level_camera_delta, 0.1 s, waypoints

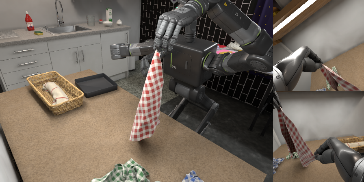R 75 347 762, -1 67 -74, -92 -30 -25, 0, tips 13 39 125, 22 49 125, 4 48 126, -13 47 122, -28 49 109. L 74 149 543, -37 91 -18, 66 39 65, 0, tips 13 -42 125, 21 -50 125, 4 -51 126, -13 -47 122, -28 -49 109. Base. Camera 603, 2 50 87, 100 -4 0

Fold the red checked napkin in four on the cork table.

R512481501510495504500t503518494i499492496m500495498r500501500l500500500 L519505481499509500500t503484494i499510496m500505498r500500500l500499500 B500499500
